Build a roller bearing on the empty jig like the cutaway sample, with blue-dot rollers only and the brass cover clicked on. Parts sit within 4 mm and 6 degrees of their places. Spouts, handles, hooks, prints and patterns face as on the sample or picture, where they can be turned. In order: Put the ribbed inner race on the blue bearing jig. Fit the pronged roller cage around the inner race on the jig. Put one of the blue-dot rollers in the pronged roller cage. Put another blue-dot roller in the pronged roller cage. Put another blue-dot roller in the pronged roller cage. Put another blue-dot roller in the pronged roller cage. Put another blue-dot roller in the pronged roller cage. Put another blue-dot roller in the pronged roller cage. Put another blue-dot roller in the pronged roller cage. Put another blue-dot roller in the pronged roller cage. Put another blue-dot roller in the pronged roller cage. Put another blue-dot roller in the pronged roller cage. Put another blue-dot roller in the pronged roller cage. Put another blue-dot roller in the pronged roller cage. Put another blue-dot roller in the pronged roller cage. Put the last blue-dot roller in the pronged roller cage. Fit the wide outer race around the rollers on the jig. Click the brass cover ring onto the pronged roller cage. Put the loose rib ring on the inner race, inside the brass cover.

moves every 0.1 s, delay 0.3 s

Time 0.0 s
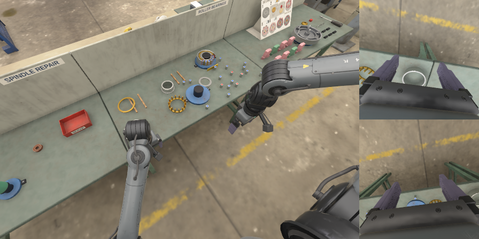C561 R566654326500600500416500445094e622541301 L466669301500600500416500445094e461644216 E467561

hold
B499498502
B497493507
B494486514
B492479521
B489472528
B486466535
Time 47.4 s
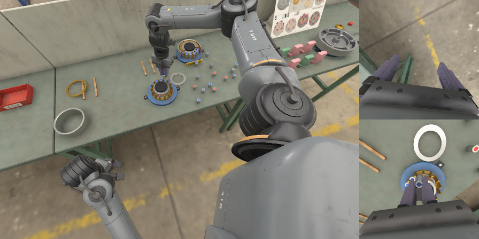C564 R479663395500600500593500462018e543571369 L430668263500600500472500404094e482643195 E427564

R500513500
R500510500500500500518
R500505500
hold
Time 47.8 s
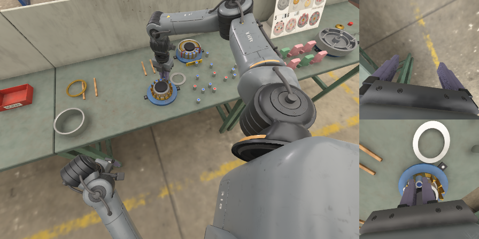C564 R479670395500600500593500462018e541573369 L430668263500600500472500404094e482643195 E427564

hold
hold
hold
R500494500
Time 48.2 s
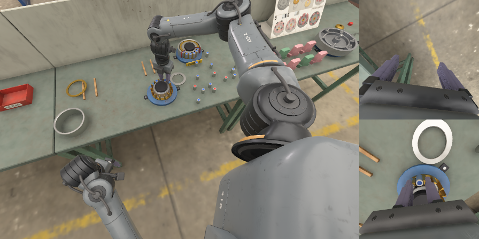C564 R479673395500600500593500462036e541574369 L430668263500600500472500404094e482643195 E427564

R502488500
R513485503500503500500
R526487507500506500500
R539492511500508500500
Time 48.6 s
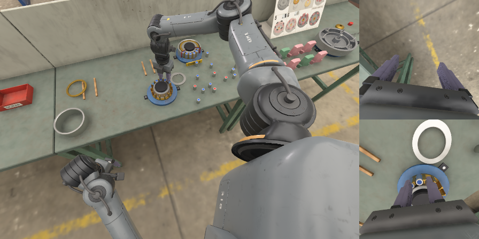C565 R479671395500600500593500462036e541573369 L430668263500600500472500404094e482643195 E427564

R546498512499509500500
R550501513499511500500
R550500513500511500500
R550500513500511500500
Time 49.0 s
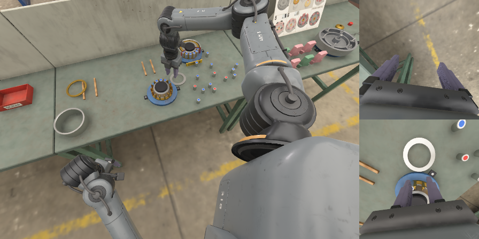C564 R492666399500600500589501454036e552572369 L430668263500600500472500404094e482643195 E427564

R548501513500511499500
R543508512500511499500e523502491
R534515510500510500500e517504493
R520516505500506500500
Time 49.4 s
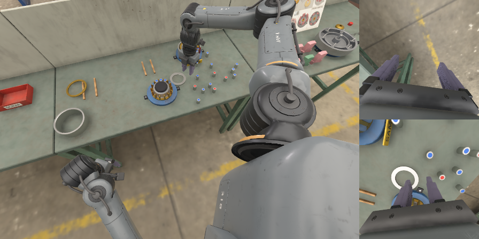C564 R514666405499600500579500439036e569571367 L430668263500600500472500404094e482643195 E427564

R508514502500503500500
R501508501
R499502500
hold
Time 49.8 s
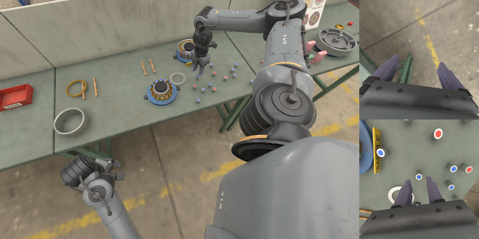C565 R526672408500600500572500430036e576572364 L430668263500600500472500404094e482643195 E427564

hold
R500507500
R501514501
R501515501
R500513501
